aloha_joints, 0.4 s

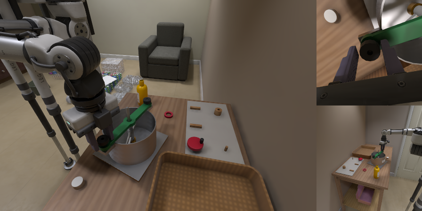R joints 88 98 -93 109 97 -85 27, 637 -263 150, -1 0 -100, 12 99 0, 38. Torso joints 620. Base. Camera 901 -421 463, -40 70 -59, 87 50 0
[1.531, 1.717, -1.618, 1.896, 1.694, -1.487, 0.479, 0.34, 0.620, 0.000, 0.000, 0.000]

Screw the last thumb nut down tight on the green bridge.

[1.530, 1.681, -1.595, 1.894, 1.668, -1.523, -0.411, 0.34, 0.621, 0.000, 0.000, 0.000]
